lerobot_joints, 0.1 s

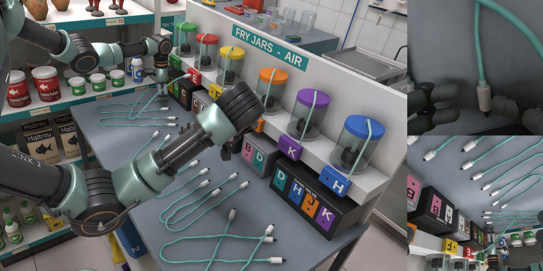R joints 32 -7 96 38 -113 -149, 556 -41 1070, 9 66 -75, -99 14 0, 126, tips 0 -75 146, 12 74 147, -12 74 147. L joints 38 30 48 25 -90 -117, 560 516 867, 0 -2 -100, 12 99 -2, 28, tips 0 23 130, 12 -22 131, -12 -22 130. Torso joints 779. Base. Camera 295 -604 1516, 32 74 -59, 94 -34 7
{"right_j1.pos": 32.2, "right_j2.pos": -7.4, "right_j3.pos": 95.9, "right_j4.pos": 38.2, "right_j5.pos": -113.3, "right_j6.pos": -148.5, "right_grip.pos": 100, "right_thumb_x.pos": 0.0, "right_thumb_y.pos": -74.9, "right_thumb_z.pos": 145.6, "right_index_x.pos": 11.5, "right_index_y.pos": 73.7, "right_index_z.pos": 146.7, "right_middle_x.pos": -11.5, "right_middle_y.pos": 73.7, "right_middle_z.pos": 146.7, "left_j1.pos": 38.2, "left_j2.pos": 30.5, "left_j3.pos": 47.8, "left_j4.pos": 24.5, "left_j5.pos": -90.5, "left_j6.pos": -116.5, "left_grip.pos": 22, "left_thumb_x.pos": 0.0, "left_thumb_y.pos": 23.3, "left_thumb_z.pos": 129.7, "left_index_x.pos": 11.5, "left_index_y.pos": -21.8, "left_index_z.pos": 130.7, "left_middle_x.pos": -11.5, "left_middle_y.pos": -21.6, "left_middle_z.pos": 130.5, "t1.pos": 779.4, "forward.pos": 0.0, "left.pos": 0.0, "turn_left.pos": 0.0}

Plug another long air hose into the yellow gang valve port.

{"right_j1.pos": 32.2, "right_j2.pos": -7.4, "right_j3.pos": 95.9, "right_j4.pos": 38.2, "right_j5.pos": -113.3, "right_j6.pos": -148.5, "right_grip.pos": 100, "right_thumb_x.pos": 0.0, "right_thumb_y.pos": -74.9, "right_thumb_z.pos": 145.6, "right_index_x.pos": 11.5, "right_index_y.pos": 73.6, "right_index_z.pos": 146.7, "right_middle_x.pos": -11.5, "right_middle_y.pos": 73.6, "right_middle_z.pos": 146.7, "left_j1.pos": 38.4, "left_j2.pos": 29.9, "left_j3.pos": 45.8, "left_j4.pos": 23.8, "left_j5.pos": -88.9, "left_j6.pos": -117.9, "left_grip.pos": 22, "left_thumb_x.pos": 0.0, "left_thumb_y.pos": 23.4, "left_thumb_z.pos": 129.6, "left_index_x.pos": 11.5, "left_index_y.pos": -21.9, "left_index_z.pos": 130.6, "left_middle_x.pos": -11.5, "left_middle_y.pos": -21.7, "left_middle_z.pos": 130.4, "t1.pos": 779.4, "forward.pos": -0.1, "left.pos": 0.0, "turn_left.pos": 0.0}
